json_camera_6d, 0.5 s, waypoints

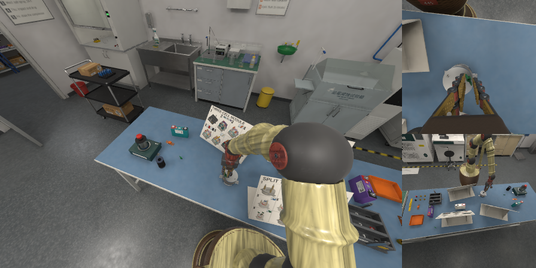R 160 247 853, 0 66 75, -98 -16 14, 19. Base. Camera 922, 0 -66 -75
{"arm": {"position": [0.160, 0.247, 0.853], "rotation": [-0.215, 0.732, -0.646, -0.977, -0.160, 0.144], "gripper": 0.019}, "base": [0.000, 0.000, 0.000]}

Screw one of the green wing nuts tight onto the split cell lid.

{"arm": {"position": [0.160, 0.255, 0.862], "rotation": [-0.107, 0.744, -0.660, -0.994, -0.078, 0.074], "gripper": 0.000}, "base": [0.000, 0.000, 0.000]}
